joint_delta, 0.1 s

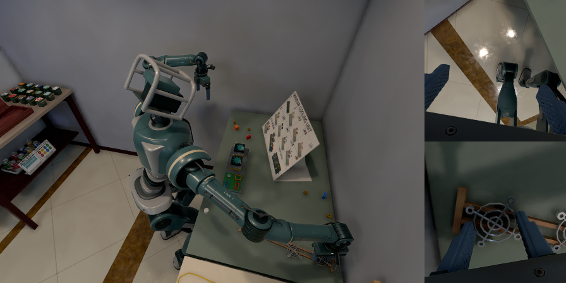R joints 83 78 -99 52 -82 77 91, 378 -685 25, -1 -1 -100, -88 48 0, 52. L joints 136 61 -113 110 -64 100 -133, 385 288 280, 0 0 -100, 0 -100 0, 110. Torso joints 297. Base. Camera -154 -761 1011, 35 63 -69, 86 -51 -2

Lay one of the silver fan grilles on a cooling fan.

R535527515571464537529490 L500500500500500500500500 B500500500
